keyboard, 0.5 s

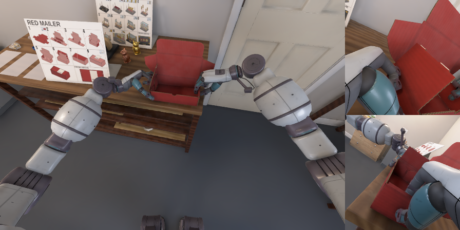R 138 520 476, -37 93 7, -91 -38 15, 0, tips 22 47 151, 24 72 154, 9 56 78. L -91 521 516, 89 43 -16, -22 10 -97, 82, tips 21 14 151, 30 -47 86, 10 -129 157. Base. Camera 1344, 0 84 54, 100 0 0

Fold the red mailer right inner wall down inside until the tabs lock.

R> d1 f17 e1 L> x15
